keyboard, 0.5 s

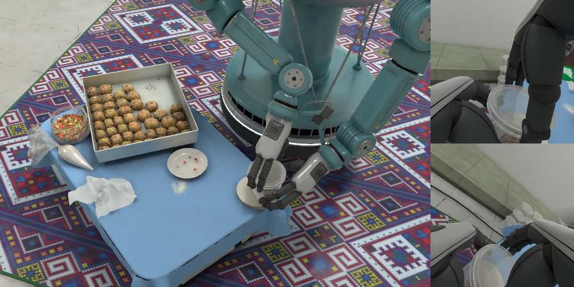R 134 769 654, -1 100 -1, -56 -2 -83, 83, tips 14 -2 124, 22 96 125, 4 96 125. L 144 812 653, -75 62 24, 31 0 95, 90, tips 15 6 124, 21 -100 125, 4 -99 125. Camera 851, 1 72 70, 100 -2 0

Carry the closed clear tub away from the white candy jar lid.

R> r9 x15 thumb 1 0 0 index -1 0 0 L> d2 x1
